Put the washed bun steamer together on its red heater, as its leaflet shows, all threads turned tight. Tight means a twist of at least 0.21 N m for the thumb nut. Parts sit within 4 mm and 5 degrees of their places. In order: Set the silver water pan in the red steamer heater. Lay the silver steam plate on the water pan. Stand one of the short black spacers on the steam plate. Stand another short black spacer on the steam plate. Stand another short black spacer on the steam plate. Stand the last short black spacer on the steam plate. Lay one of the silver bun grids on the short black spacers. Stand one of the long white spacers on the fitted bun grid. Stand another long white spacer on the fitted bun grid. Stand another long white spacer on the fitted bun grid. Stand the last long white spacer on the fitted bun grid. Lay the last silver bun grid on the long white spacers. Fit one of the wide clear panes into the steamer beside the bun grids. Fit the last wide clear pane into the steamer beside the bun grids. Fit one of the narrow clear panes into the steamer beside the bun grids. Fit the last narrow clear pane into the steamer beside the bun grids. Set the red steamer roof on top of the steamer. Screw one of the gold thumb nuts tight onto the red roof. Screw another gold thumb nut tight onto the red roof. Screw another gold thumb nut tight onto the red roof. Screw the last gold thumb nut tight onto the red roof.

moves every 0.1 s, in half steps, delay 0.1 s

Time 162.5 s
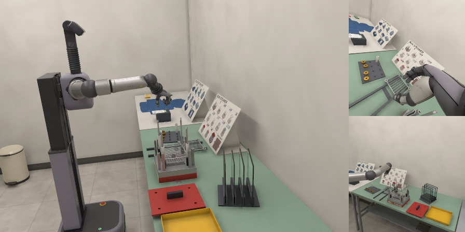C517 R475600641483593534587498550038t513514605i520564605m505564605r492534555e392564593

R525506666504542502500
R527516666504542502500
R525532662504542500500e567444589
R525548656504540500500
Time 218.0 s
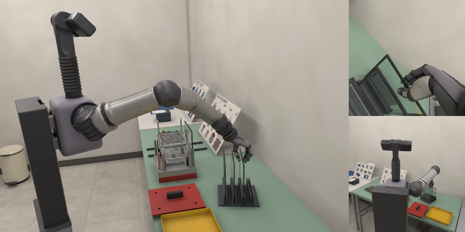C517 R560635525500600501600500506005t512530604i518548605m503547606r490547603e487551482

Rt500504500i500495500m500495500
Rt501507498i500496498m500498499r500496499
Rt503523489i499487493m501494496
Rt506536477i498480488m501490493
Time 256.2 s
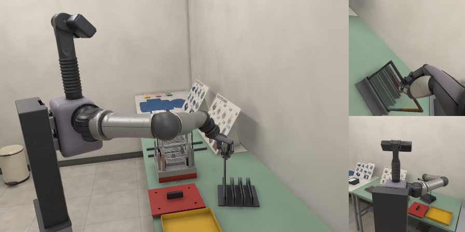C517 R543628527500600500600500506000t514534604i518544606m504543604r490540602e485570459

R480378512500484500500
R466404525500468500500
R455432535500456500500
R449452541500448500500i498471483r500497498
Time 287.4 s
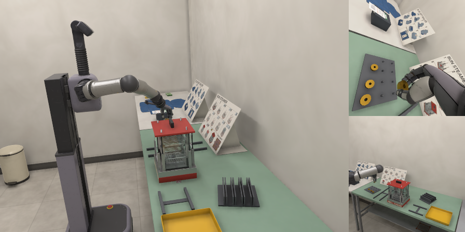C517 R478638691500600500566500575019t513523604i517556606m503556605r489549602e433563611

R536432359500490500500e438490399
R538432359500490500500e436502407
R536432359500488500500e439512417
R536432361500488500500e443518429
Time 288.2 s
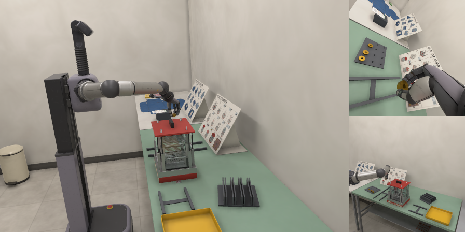C517 R491617645500600501558499582020t513523604i517555606m503556605r489549602e416565587

R538432359498490500500
R536434361498490500500
R534438369500490498500
R526464398500492498500
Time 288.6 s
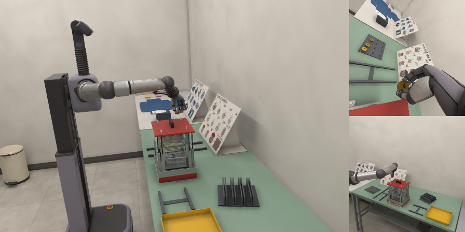C517 R496608625500600500554500584020t513523604i517555606m503556605r489549602e414565586

R517490430
R509504462t501526490
hold
R500502496
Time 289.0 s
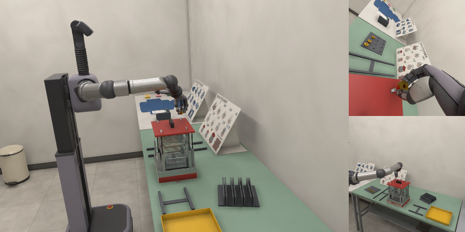C517 R499606613500600501551499586020t513523604i517555606m503556605r489549602e416565587

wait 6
R498496504
hold
hold
hold
R494508502502500502500
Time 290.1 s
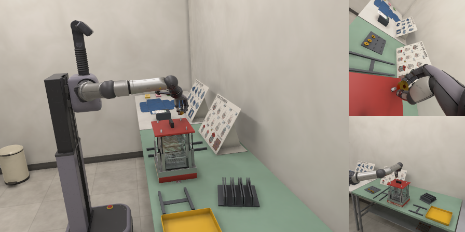C517 R499606613500600500551499586020t512523604i517555606m503556605r489549602e416565587

R492516502504500504500
R492516502
R494510502
R496508502
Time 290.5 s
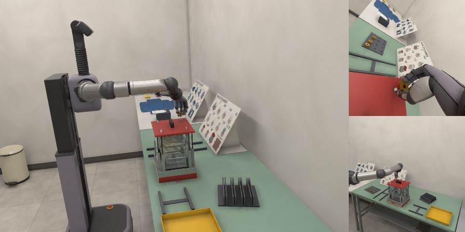C517 R498608613499600502551499586020t512523604i517555606m503556605r489549602e416566587

R496512502
R498516502
R498516502
R498512502
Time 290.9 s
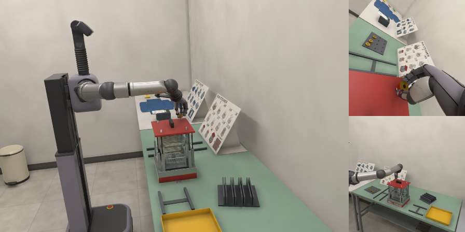C517 R498611613499600502551499586020t512523604i517555606m503556605r489549602e416567587

hold
hold
hold
hold
R498502502
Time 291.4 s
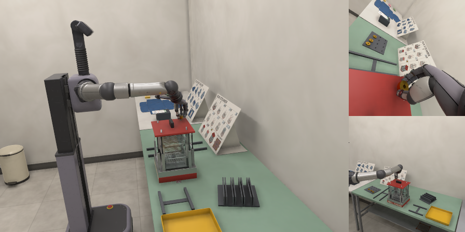C517 R498612613499600502551499586020t512523604i517555606m503556605r489549602e416567587

R498506500500506500500
R498508500500542500500
R498504502498582500500e445498461
R496500502498610500500
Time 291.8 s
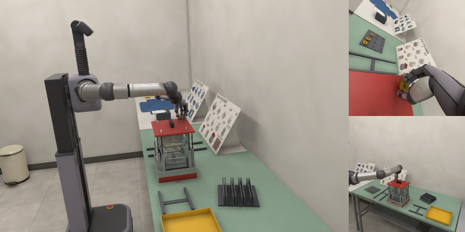C517 R498613613498600502566500575020t511523604i517555606m503556605r489549602e412567584

R496500502500620498500
R498500502502596496500t505525491i500482494m501488496
R498498502502560496500
hold
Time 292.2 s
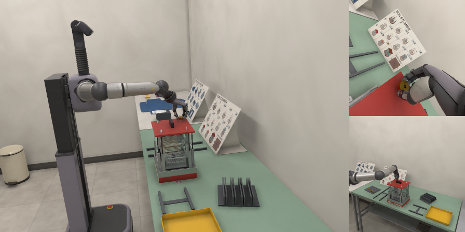C517 R499613614501600502595499531019t511524604i519555606m503557605r489549602e406565580

hold
hold
hold
R496500500t505523492i498485495m500490496
R498500494t502511497i498493498m500495498
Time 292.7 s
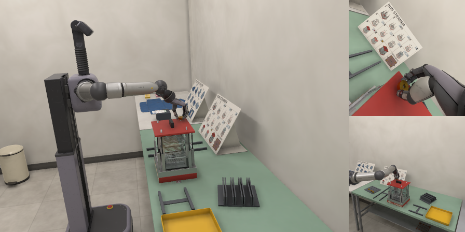C517 R499613614501600502596498526019t511523604i520554606m504556606r489549602e406565580

R506502470498500502500t500499500i500501500m500501500
R513504454494500502500t499498500i500501500m500502500r500502500
R524504486t498497500i500502500m500503500r500504500
R523504540t499497500i500501499m500504500r500505500
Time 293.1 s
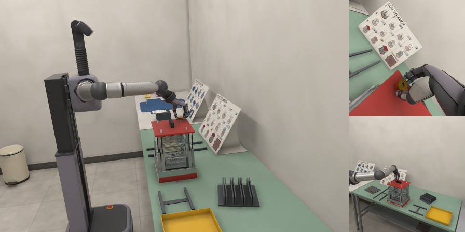C517 R500613610501600501596499526024t512522604i520558606m503558605r489550602e407565581

R492500592t500497500i500502499m500502500r500507500
R454498605t501498500i499502500r500507500e494492498
R439496545t508505500i499501500m500499500e468514477
R453498463
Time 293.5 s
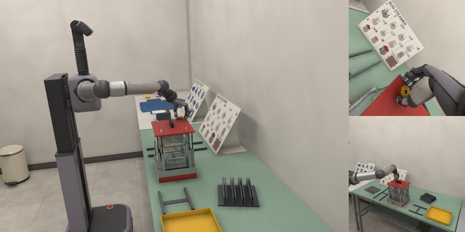C517 R498614621500600500596500527031t510516604i519560605m503560605r489558602e408563581

R498498400i499500500
R540500389t500501500i499500500
R553502453r500492499
R541500533i498495499m499495498r500498500
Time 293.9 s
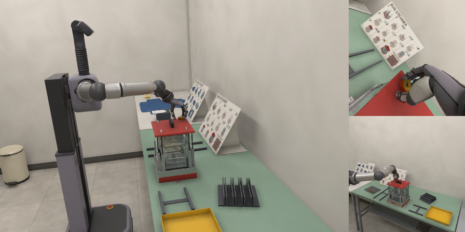C517 R497613612500600500596500527032t513519604i519564606m504564606r490561602e405566579

R498496598m500499499
R456496611
R441496547t506506500
R453498463
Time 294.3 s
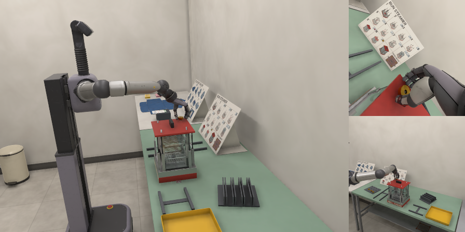C517 R498613621500600500596500527030t511517604i517559605m503559605r490559602e408563581

R498500400
R540500391e508512502
R553502453r499492498e538498523
R541502533t500499500m499495500r500498499
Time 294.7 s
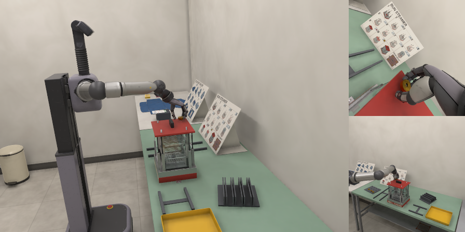C517 R499613610500600500596500527030t513520604i518563606m504562605r490560602e406565580

R498498598
R456498611
R441496547t506506500
R453498461
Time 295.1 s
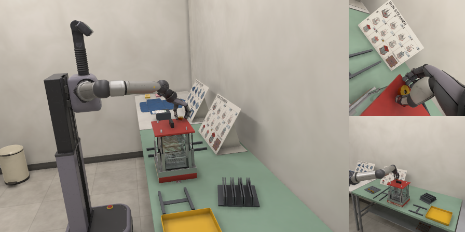C517 R498613621500600500596500527030t511517605i517559605m503559606r490559602e408562582

R498498400t501502500m500501500
R540502391
R551504453m500495498r499492499
R539502533m500495499r500498500e549486533
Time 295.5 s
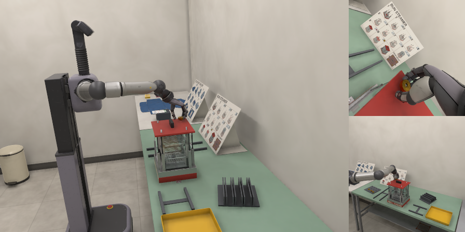C517 R499613610500600500596500527030t513520604i518563606m503562606r490560602e406564580

R498496598m500498500e528484522
R458496611r500501500e498494500
R443494547e466508477
R453498461m500501500
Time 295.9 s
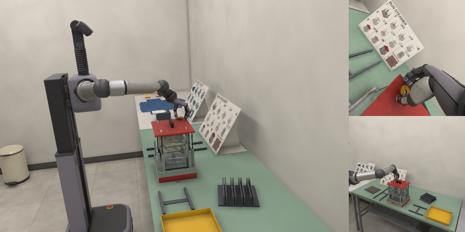C517 R498613621500600500596500527029t512517605i517559605m503559606r489559602e408562582

R498498400
R540502391r500497500
R553504453m499494498r500492499
R541502533r500498500
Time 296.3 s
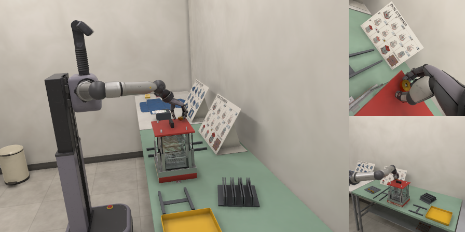C517 R499613610500600500596500527030t513519605i518563606m503562606r489561602e406564580

R498496598
R456496611
R441496547
R453498463m500500501
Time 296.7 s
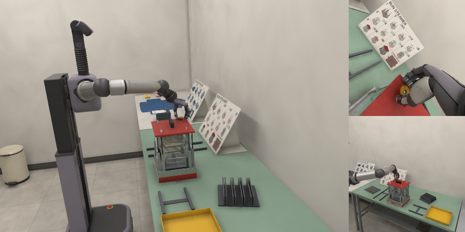C517 R499613619500600500596500527031t510516605i517559605m503559605r489559602e409561583

R498498400e468528475
R540502391
R551504453r500492499
R541502531m500495499r500498500
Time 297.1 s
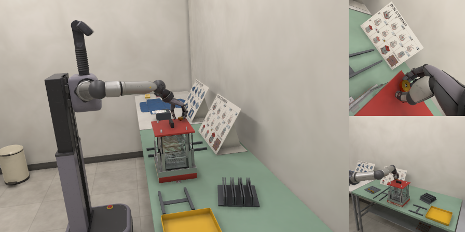C517 R499613610500600500596500527030t513519604i518563606m503561606r489561602e406564580

R501496582m500499499
R465496589
R457496565
Rt504506499
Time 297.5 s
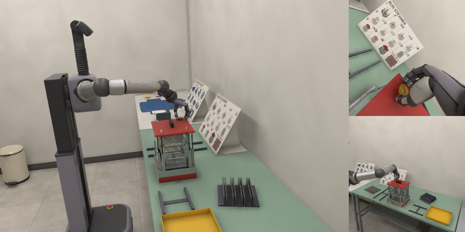C517 R500613617500600500596500527032t510515605i517559605m503559605r490559602e409561583

Rt501502500
hold
Rt500499500
hold
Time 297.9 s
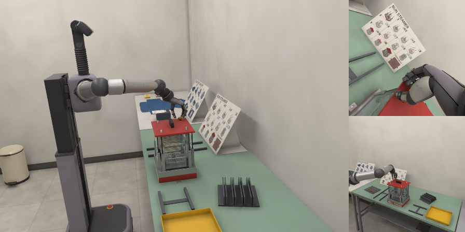C517 R496614621500600500596500526027t513520604i517559605m503559605r490559602e407561582

R496498498t500498500i500502500m500502500r500502500
R486498472t500498500
R479498440r500502500
R507498412
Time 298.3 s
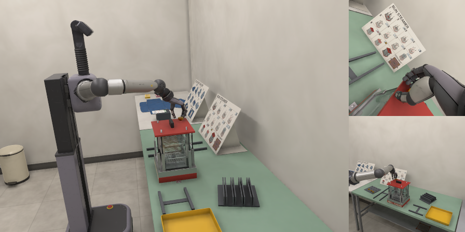C517 R496613619500600500596500527030t513518604i518561605m503561605r490563603e405562580

R538500405
R551502457r500494499
R541502533m500495499e549484535
R500498600m500499500r500499500e526482522
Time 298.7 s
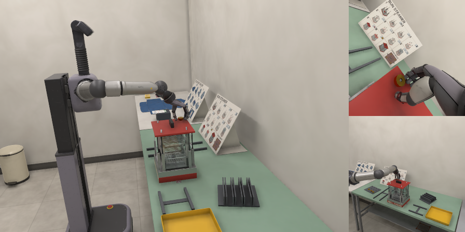C517 R499613608500600500596500527032t513518604i518563605m503562605r490562602e406563581

R456496613r500501500e496490500
R439494547r500501500
R451496463t504504500
R498500400t501501500
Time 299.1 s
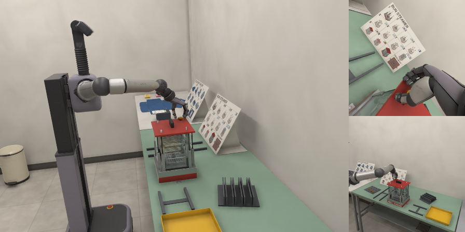C517 R497613622500600500596500527032t512516604i518561605m503561605r490562602e408561582

R542502393
R557506445r499492499
R546506523r499496500
R500498594r500499500
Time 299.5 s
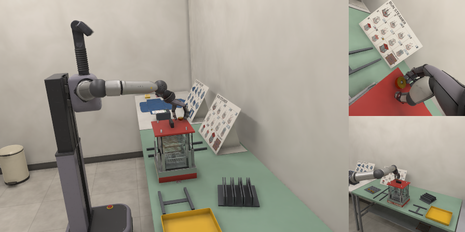C517 R499613609500600500596500527033t513517604i518563605m504562605r490562602e406562581

R454494611e498486502
R439492549t504504500e464508475
R451498463e447528461
R498500400e474526476
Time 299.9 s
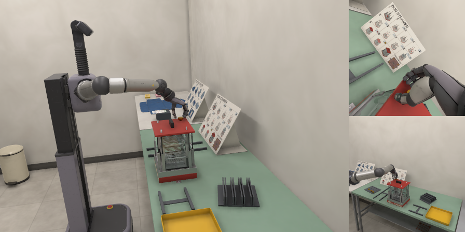C517 R496613621500600499596500527032t512517604i518561605m503561605r490561602e405561581

R540502391e508510502
R557506447e538494525
R546506523m499493499r499498500
R500500594m500498500
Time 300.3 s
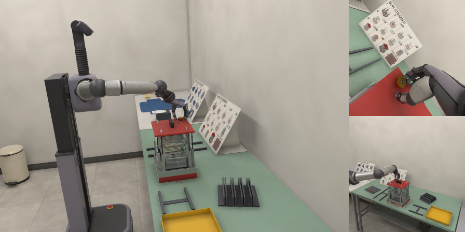C517 R500614609500600500596500527032t513517604i518562605m503562605r490562602e408561582

R456496611
R439494549m500501500
R449498469
R489500436
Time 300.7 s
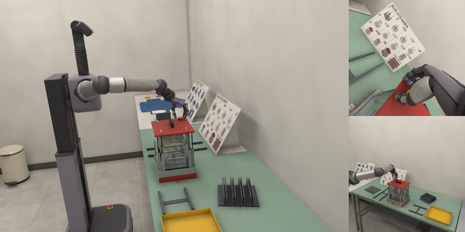C517 R496613621500600499596500526032t513517605i518561605m503561605r489561602e405560581

R521504448
R529506468r499492499
R524506478m498497499r500493499
Rm499496499r500499500
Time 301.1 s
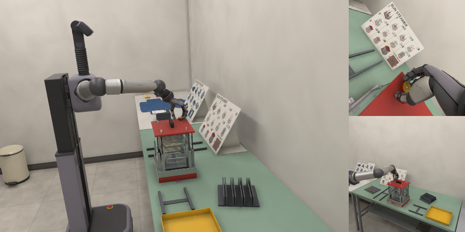C517 R498614614500600500596500527033t513517604i518562605m504564606r489562602e406560581

hold
Rm500500501
Rm500501500
hold
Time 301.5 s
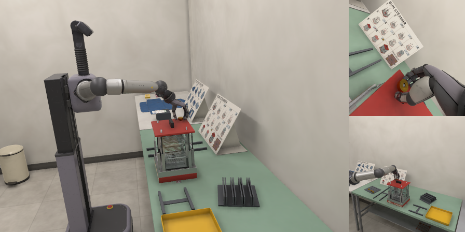C517 R498614613500600500596500527031t513517604i518561605m503561605r489561602e407560582

hold
hold
Rt500504500i500497500m500496500r500495500
R500500504t500512500i500489500m500489500r500488500
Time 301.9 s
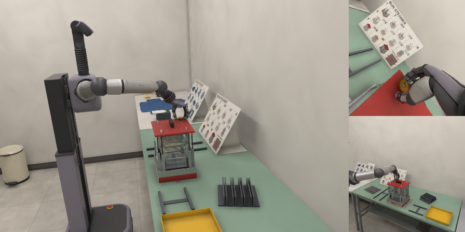C517 R499614613500600500596500526031t513518604i518561605m503562605r489561602e407560582

Ri500489500m500489500
R500500502t500503499i500499500m500501500r500498500
Rt502520492i500492496m500498497
R498502502500502502500t505535482i499483492m501493495
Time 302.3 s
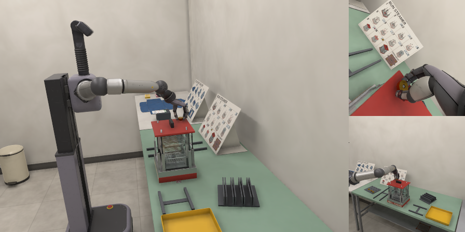C517 R499614613500600500596500526022t513522605i518557605m503557605r489553602e407560582

R500500502500514500500t506540477i499477490m501489495
R502498502500528500500t506537479e502496502
R504498500500542500500t506538478i499474489m500487495r500497500
R504498498500554500500m500486495
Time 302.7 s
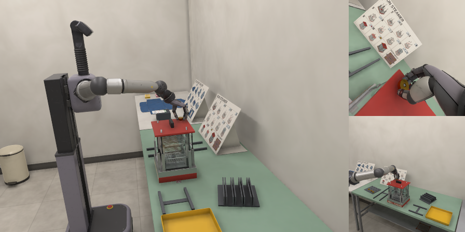C517 R498614613500600500599500515019t510526603i518557605m504557604r489554602e407559582

R504498496500562500500t509538478i499475490
R504498496498566498500
R502498496498568498500
R500498492498566498500t514539477
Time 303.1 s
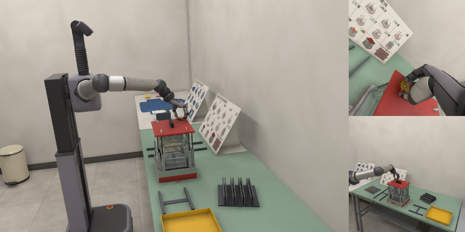C517 R499614614500600500598500483019t505525603i514557604m503557605r489552602e409556585

R500496492498550498500
Re510494510
R498498492500516500500t518540477
hold
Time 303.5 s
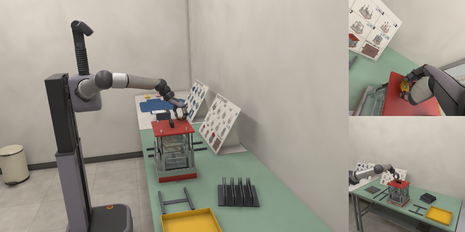C517 R499614614500600500593500464019t504525603i515556605m503557605r489552602e411554587

hold
Rt519540476
Rt516533485i501482494m500490497
R498496492t506512497i501494498m500496499
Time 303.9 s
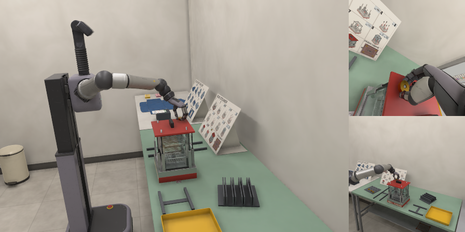C517 R499614614500600500593500463019t505524603i516556605m503557605r489552602e411554587

Rt499499500i499501500m500501500r500501500
Rt499498500i498502500m500502500r500503500
R498492496t499497500i498503500m500504500r500504500
R494472506500500500500t499497499i499503500m500505500r500505500
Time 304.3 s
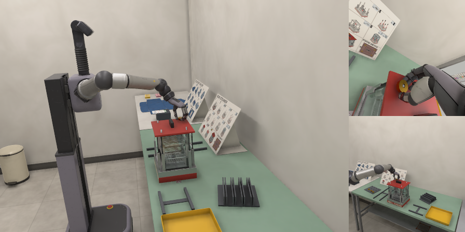C517 R499614612500600500592500462024t504522603i516558605m503559605r489554602e411554587

R492452526500494500500t503487500i500512500m500512500r500511500
R483442566498482500500t506486500i501512500m500511500r500515500
R470448607498470500500t507489501i502508500m500507500r500512500
R460468637500460500500t505495501r500507500e510478520
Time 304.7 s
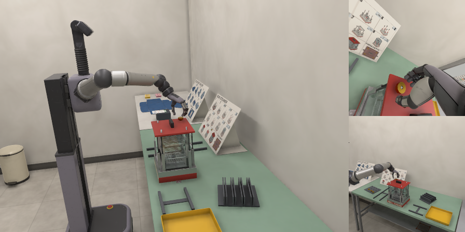C517 R497606620500600500595500469048t509509604i516570605m503570605r489568603e411550588

R456494651500456500500
R456528651500456500500
R458556647500456500500t501501500
R458578641500458502500e549504547
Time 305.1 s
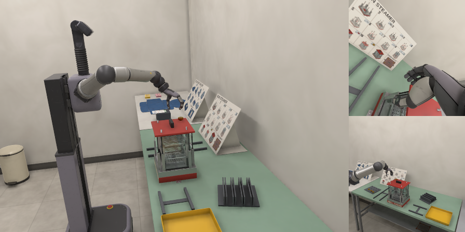C517 R490609644500600499600500492050t512508604i517570605m503570605r489570603e415548593

R460586639502458500500e555512553
R460590637502458500500e559518561
R460590637502458500500e561522569
R458592637502458500500e561528577
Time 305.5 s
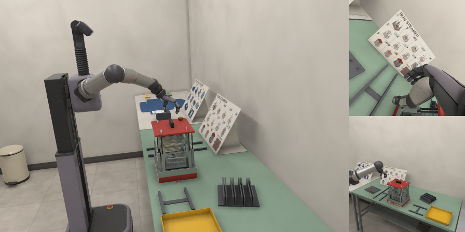C517 R484623665500600499599500515049t512508604i517570605m503570605r489570603e424550603

R460592637500460500500e561536583
R460592635500460500500
R460590635500460500500
R458592637502458500500
